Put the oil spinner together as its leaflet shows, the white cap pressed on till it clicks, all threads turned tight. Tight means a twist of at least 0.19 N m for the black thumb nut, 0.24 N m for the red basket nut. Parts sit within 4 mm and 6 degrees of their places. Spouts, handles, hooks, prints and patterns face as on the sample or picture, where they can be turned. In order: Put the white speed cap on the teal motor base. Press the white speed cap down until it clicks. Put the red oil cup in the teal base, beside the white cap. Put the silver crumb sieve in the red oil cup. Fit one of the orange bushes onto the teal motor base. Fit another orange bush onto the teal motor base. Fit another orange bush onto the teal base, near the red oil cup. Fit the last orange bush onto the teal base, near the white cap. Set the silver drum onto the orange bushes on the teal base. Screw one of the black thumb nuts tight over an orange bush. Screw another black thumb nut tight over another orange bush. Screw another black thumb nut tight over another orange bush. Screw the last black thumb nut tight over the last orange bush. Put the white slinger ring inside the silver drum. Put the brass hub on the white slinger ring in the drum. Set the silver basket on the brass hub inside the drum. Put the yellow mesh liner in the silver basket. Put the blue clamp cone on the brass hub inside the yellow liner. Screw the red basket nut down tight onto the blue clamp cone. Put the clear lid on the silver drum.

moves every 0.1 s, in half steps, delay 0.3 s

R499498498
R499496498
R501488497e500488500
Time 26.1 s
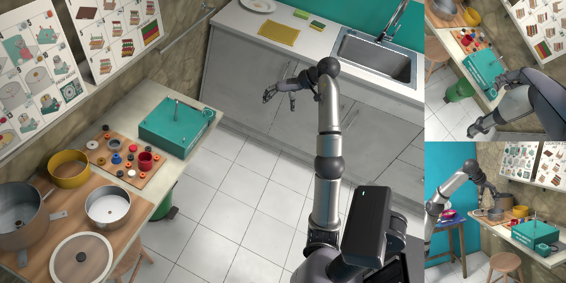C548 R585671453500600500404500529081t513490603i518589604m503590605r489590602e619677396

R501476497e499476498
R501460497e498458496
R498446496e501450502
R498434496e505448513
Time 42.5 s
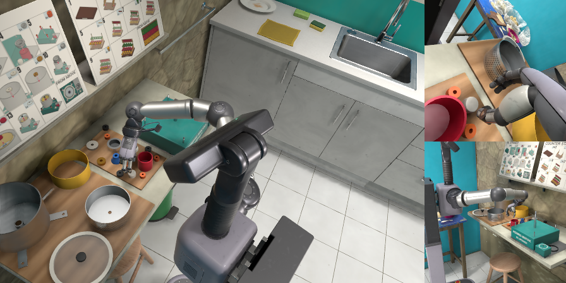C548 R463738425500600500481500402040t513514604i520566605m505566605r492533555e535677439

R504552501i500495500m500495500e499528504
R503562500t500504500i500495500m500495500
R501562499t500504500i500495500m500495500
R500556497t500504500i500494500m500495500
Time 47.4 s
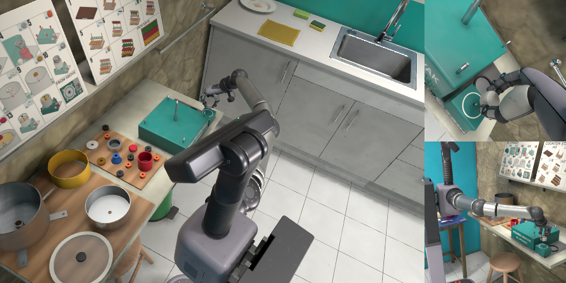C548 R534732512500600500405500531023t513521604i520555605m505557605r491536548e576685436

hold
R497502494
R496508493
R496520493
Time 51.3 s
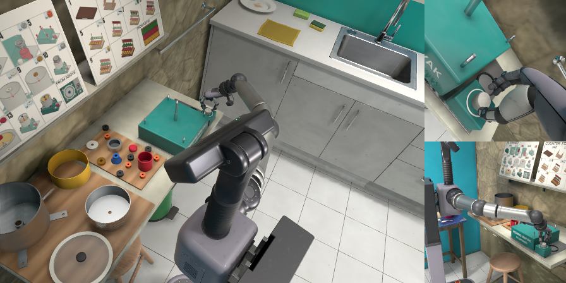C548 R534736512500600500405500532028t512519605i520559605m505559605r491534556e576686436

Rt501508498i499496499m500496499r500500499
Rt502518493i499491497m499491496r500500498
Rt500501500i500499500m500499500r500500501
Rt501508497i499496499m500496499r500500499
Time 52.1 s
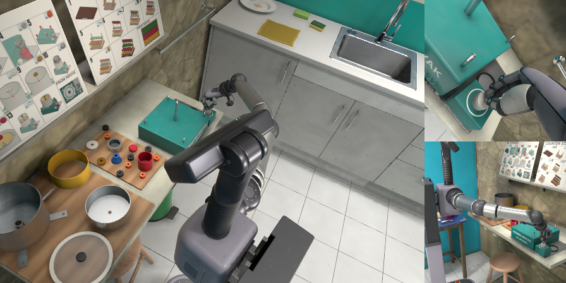C548 R534736512500600501405500532000t514538602i519546604m505544604r491534554e576686436

hold
R500504497
R499510499
R499514499
R499516499
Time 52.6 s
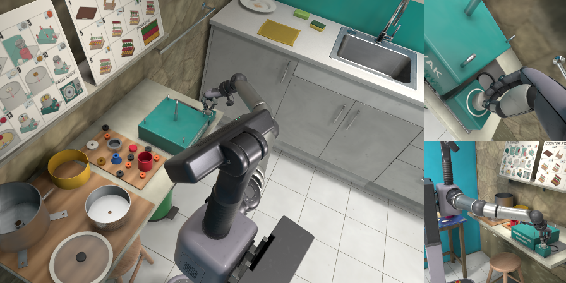C548 R534736512500600501405500532005t512531604i520548605m505548605r491534556e576686436

R500522497
R500526497499500499500
R500526500i501500501
R501526501t501502500i500501501
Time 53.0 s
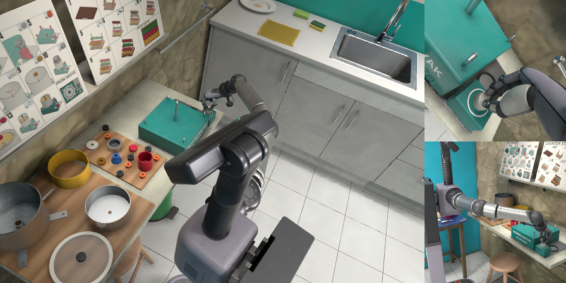C548 R534737512499600501405499532005t512531604i520548605m505548605r491534556e575686436

Rt501507498i500499499m500498499r500500498
Rt501511496i499497498m500496498
Rt501509497i500497499r500500497
Rt501509497m500497499
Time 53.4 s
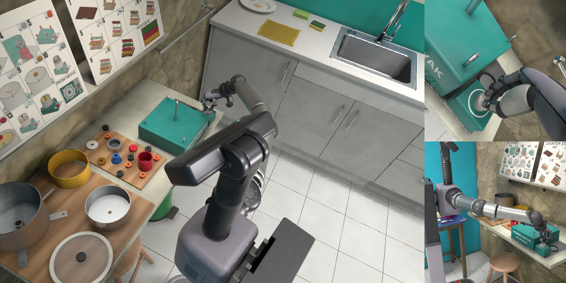C548 R534737512499600501405499532004t512531604i520546605m505548605r491534556e575686436

R494518503t501505498i500501500m500501500
R496510501t500496501i501508502m500508502r500500501
R496500501t500485502i502516502m500517503r500500502
R496490501t500481502i502518502m500517502r500500503
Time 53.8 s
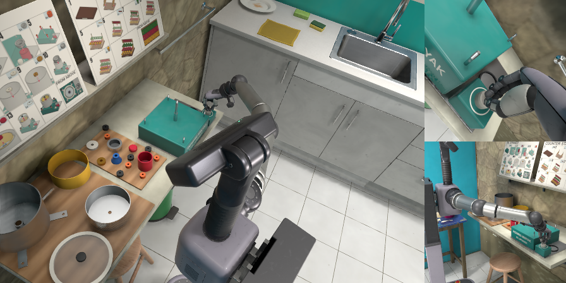C548 R535737512499600501405499532000t513534603i519544604m505544603r491534553e575686436

R499488499t499480502i501518501m500515501
Rt499486501i499509500m500508500
R500488494t500496500i499502500m500502500
hold
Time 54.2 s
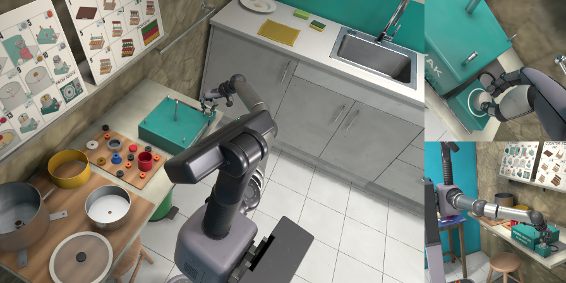C548 R534737512500600500405500532025t513522604i521559605m505560605r491534555e575686436

Rt500502500
hold
R499504499
R497512497
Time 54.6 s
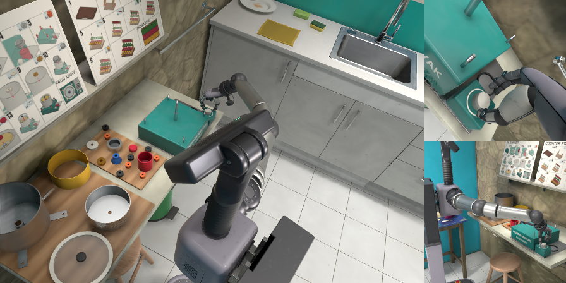C548 R534736512500600500405500532037t513514605i520564605m505564605r491534556e576686436

R497522497
R497528497
R499526496
hold
hold
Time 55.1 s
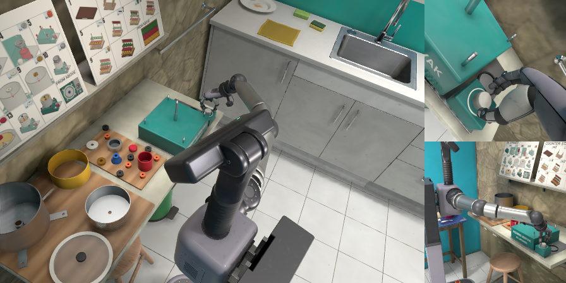C548 R534737512500600500405500532036t512515605i520563605m505564605r491534556e575686436

hold
hold
Rt500505500i500496500m500496500
Ri500495500m500495500
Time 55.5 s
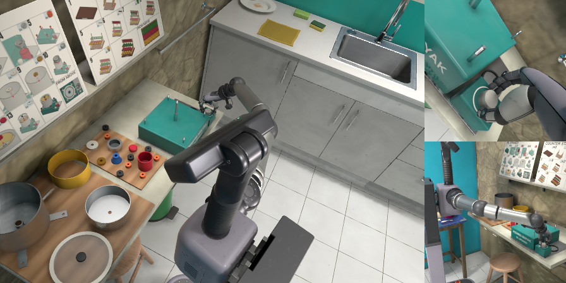C548 R534741512500600500405500532036t512515605i520563605m505564605r491534556e575687436

Rt500505500i500495500m500495500
Rt500505500i500495500m500495500
Rt500500499i500495500m500495500
Rt500499500i500499500m500495500
Rt500504499m500499499r500500499
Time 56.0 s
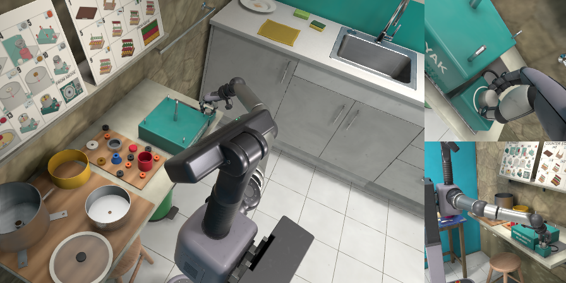C548 R534741512500600500405500532028t513519605i520559605m505559605r491534556e575687436

Ri500500499
Rr500500498
Ri500499500
Rt500503500
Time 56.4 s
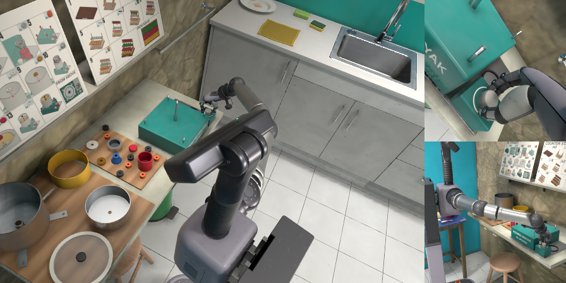C548 R534741512500600500405500532026t512518605i520557606m505556606r491534556e575687436

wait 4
R499496499
R499494499
R499492499
R499490499
hold
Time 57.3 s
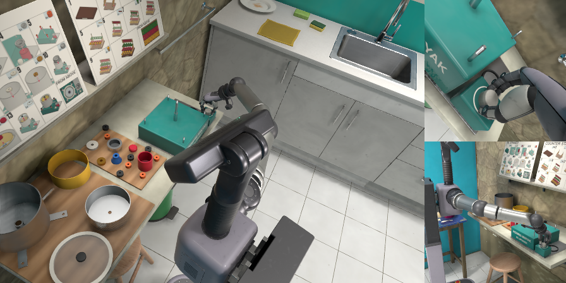C548 R534741512500600500405500532025t512520605i520558606m505558605r491534554e575687436

hold
hold
R499494496
hold
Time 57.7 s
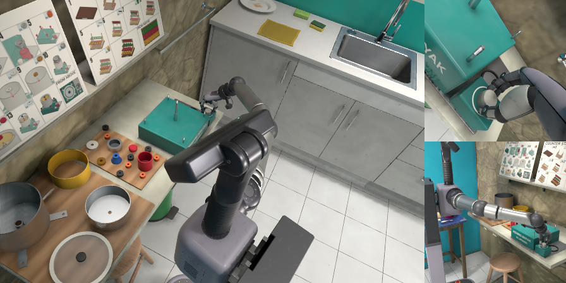C548 R534740512500600500405500532026t513519605i520558606m505558605r491534554e575687436

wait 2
Rt500502500i500499500m500499500
R499496496t501500500i500501500m501500500
R500494497t500498500i500502500m500502500
R499492496t500497500i500503500m500503500
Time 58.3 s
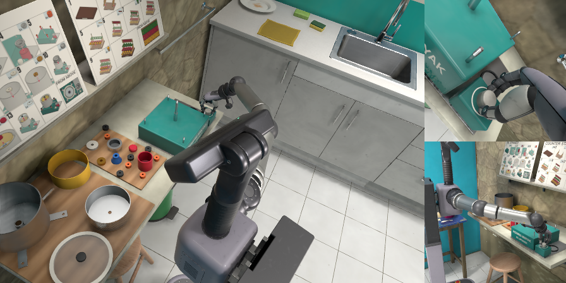C548 R534740512500600500405500532027t512519605i520558606m505558605r491534554e575686436

R497480489t500496500i500504500m499504500
R491466478500502500500t500492500i500509500m500509500r500500501
R486442456t500485499i500516499m500516500
R479424435t500483499i500518499m500519500
R469414414500504500500m500513500r500500501
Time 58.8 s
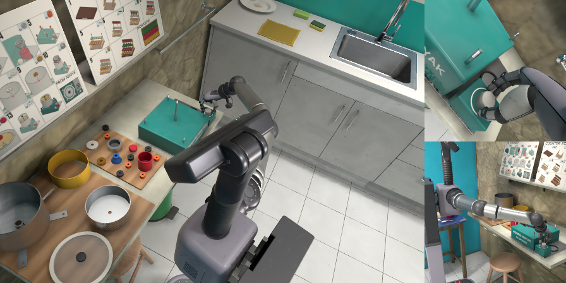C548 R534739512500600500405500532032t512516605i520561606m505561605r491534554e576686436

R460416400e562542465
R451428389500506500500e552540466
R444442382500506500500
R437458378500506500500
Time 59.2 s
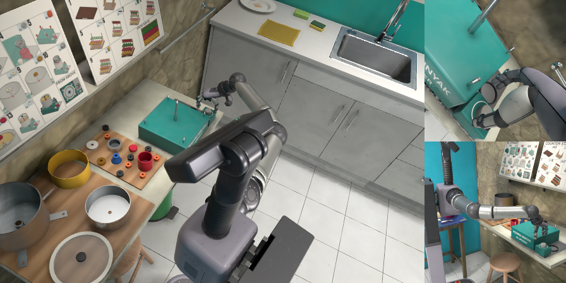C548 R531729504500600500406500533067t512500605i520579605m505579606r491534555e585689431

R428472378500506500500
R421486380500506500500
R414498381
R410512386500504500500
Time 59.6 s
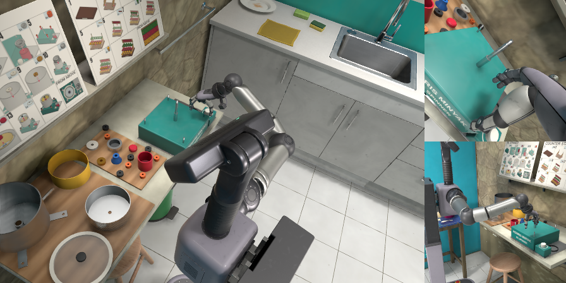C548 R524720488500600500406500535071t512497604i520581605m505581605r491534555e592695426

R406522390499504501500
R402530397499506501500
R399536403499506501500
R396544409
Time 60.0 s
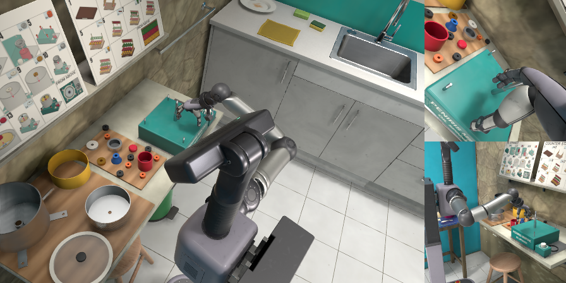C548 R510718468500600501408500539071t512497604i520581605m505581605r491534555e593696425

R395550413499504501500
R397556420499504501500
R402556428499504501500
R417550442500504500500
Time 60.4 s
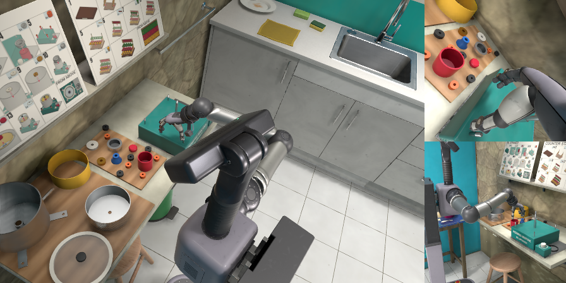C548 R497722454500600501409500541071t512497604i520581605m505581605r491534555e588691429

R435540455
R460526472
hold
hold
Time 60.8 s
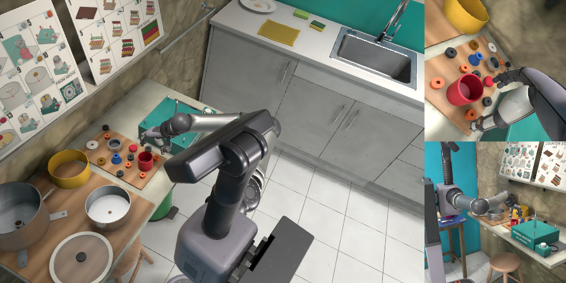C548 R479732441500600500410500543071t512497604i520581605m505581605r491534555e575683436

hold
hold
hold
hold
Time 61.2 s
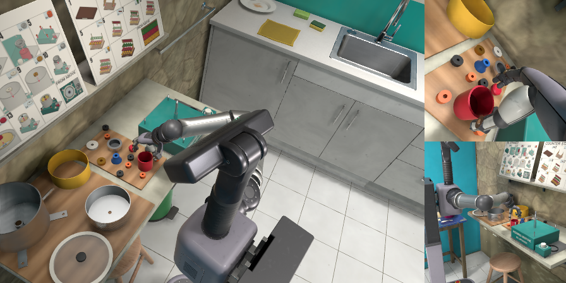C548 R474735438500600500410500544071t512497604i520581605m505581605r491534555e569680438

hold
R500498500
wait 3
R499512499t500505500i500494500m500496499
R497526497t500506500i500493500m500495499
R497540497t500506500i500493500m500495500
R499542499t500505500i500493500m500495500
R499530499t500506500i500493500m500495500
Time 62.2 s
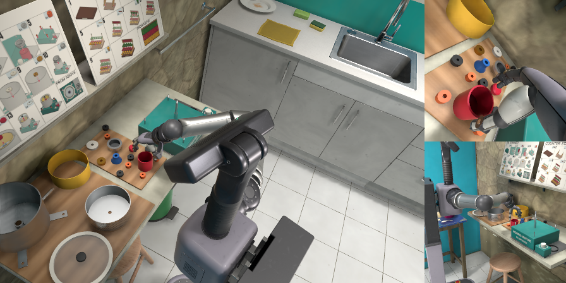C548 R474736438500600500410500544070t512498604i520580605m505580605r491534555e569681438

Ri500494500m500495500
R499506499t500501500i500499500m500495500
Rm500495500
Rt500502500m501500500
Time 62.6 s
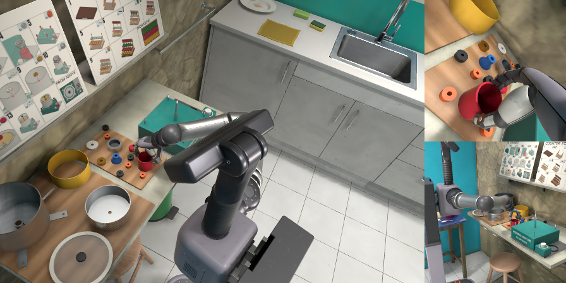C548 R474741438500600500410500544056t512504604i520571605m505574605r491534555e568682438

Rt500507500i499497500m500499500
Rt500510500i499496500m500498500r500500497
Rt500509500
Ri500495500m500496500
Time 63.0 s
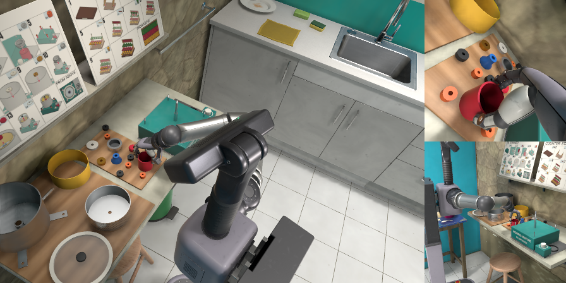C548 R474743438500600500410500544053t513505604i521570605m505570605r491534555e568682438

Rr500500498
R504490501r500500498
R514474505500502500500
R531448514r500500498
R550420523500504500500
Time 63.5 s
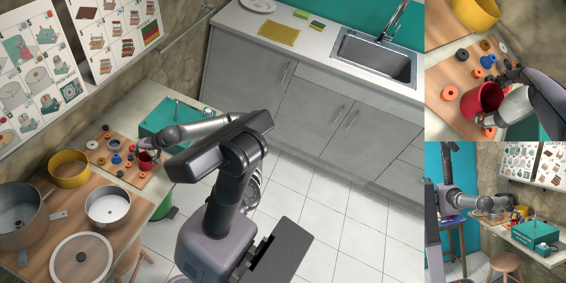C548 R474743438500600500410500544051t512506604i521570605m505570605r491534552e568682438

R566402533500506500500
R577394541500506500500r500501499
R583394549500506500500
R589398558500508500500
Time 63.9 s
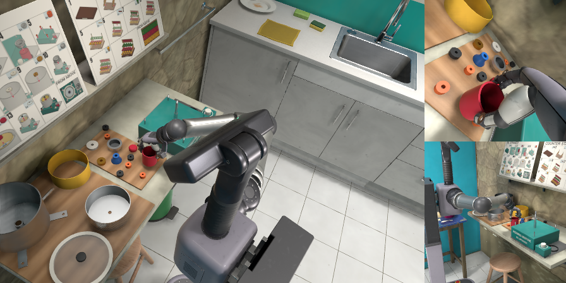C548 R479735441500600500411500545051t512506604i521569605m505570605r491534549e573682437

R592406569500508500500
R593418579500510500500
R592432592499510499500
R590448603499510499500
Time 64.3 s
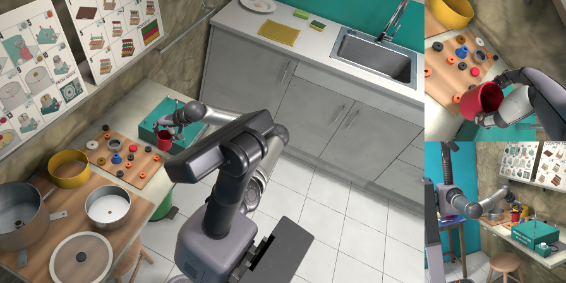C548 R492718449499600500413499549051t512506604i521569605m505570605r491535549e585688431

R581464614500512497500
R572480625501512499500
R559494632501512499500
R545506638501512499500
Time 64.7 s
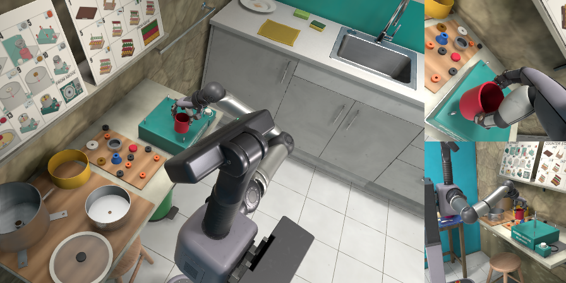C548 R507708464499600500415500553051t512506604i521569605m505570605r491535549e591693428

R531518641501512499500
R518528643503512500500
R508540641503512500500
R498550637503512500500
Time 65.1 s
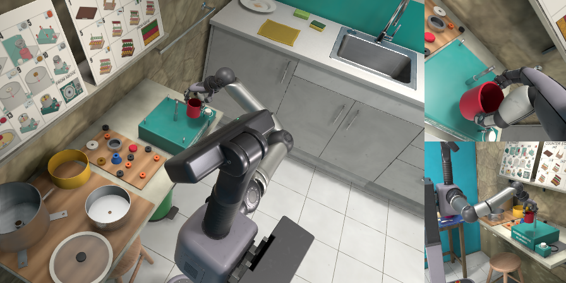C548 R516707485500600499419500559051t512506604i521569605m505570605r491535549e589692429

R491562627503510500500
R487574609503508500500
R485580582503506500500
R488578553
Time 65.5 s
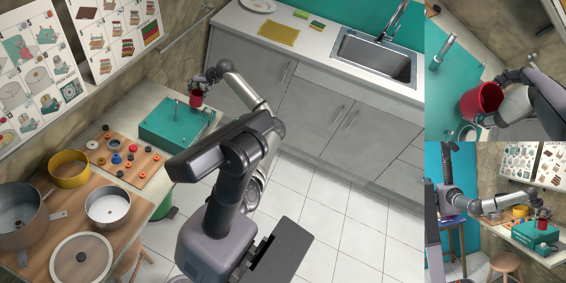C548 R518713507500600499423500563051t512506604i521569605m505570605r491535549e581684433

R492560528503504500500t502508500r500501499
R496536510
hold
hold
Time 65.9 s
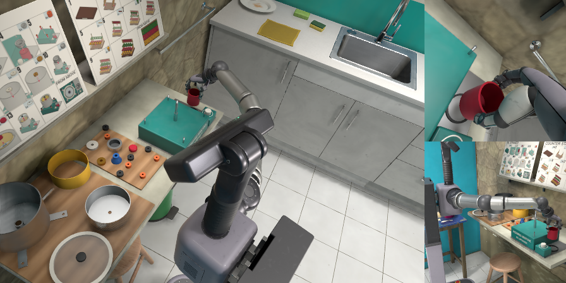C548 R516724519500600499424500565051t512506604i521569605m505570605r491535549e566681438

R500500497
Rt499509500
hold
R501502499
